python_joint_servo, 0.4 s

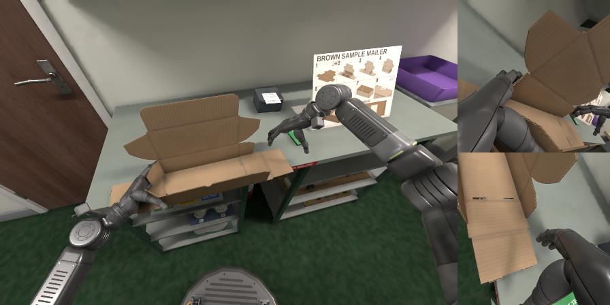R joints 71 37 -60 76 85 -79 -30, 547 -186 891, -14 -14 -98, 43 89 -18, 96, tips 15 -20 120, 21 113 120, 4 113 121, -12 114 118, -28 109 99. L joints -24 28 11 119 112 -31 6, 374 211 894, 30 -95 -4, -95 -30 -2, 96, tips 21 35 110, 20 -132 106, 4 -131 108, -13 -131 104, -31 -125 84. Torso joints 270. Base. Head 3 45. Camera 99 4 1358, 66 4 -75, 6 -100 0
right.servo_j([1.236, 0.640, -1.050, 1.329, 1.482, -1.384, -0.526])
right.gripper.move(0.096)
right.move_thumb(0.015, -0.020, 0.120)
right.move_index(0.021, 0.113, 0.120)
right.move_middle(0.004, 0.113, 0.121)
right.move_ring(-0.012, 0.114, 0.118)
right.move_little(-0.028, 0.109, 0.099)
left.servo_j([-0.413, 0.488, 0.192, 2.075, 1.956, -0.544, 0.106])
left.gripper.move(0.096)
left.move_thumb(0.021, 0.035, 0.110)
left.move_index(0.020, -0.132, 0.106)
left.move_middle(0.004, -0.131, 0.108)
left.move_ring(-0.013, -0.131, 0.104)
left.move_little(-0.031, -0.125, 0.084)
torso.move(0.270)
base.move(0.000, 0.000, 0.000)
head.move(0.055, 0.790)

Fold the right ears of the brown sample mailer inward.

right.servo_j([1.162, 0.701, -0.979, 1.340, 1.610, -1.278, -0.369])
right.move_thumb(0.016, -0.037, 0.107)
right.move_index(0.021, 0.130, 0.108)
right.move_middle(0.004, 0.130, 0.108)
right.move_ring(-0.012, 0.130, 0.104)
right.move_little(-0.030, 0.123, 0.086)
left.servo_j([-0.406, 0.456, 0.191, 2.044, 1.991, -0.572, 0.087])
left.move_thumb(0.021, 0.035, 0.111)
left.move_index(0.020, -0.127, 0.109)
left.move_little(-0.031, -0.126, 0.083)
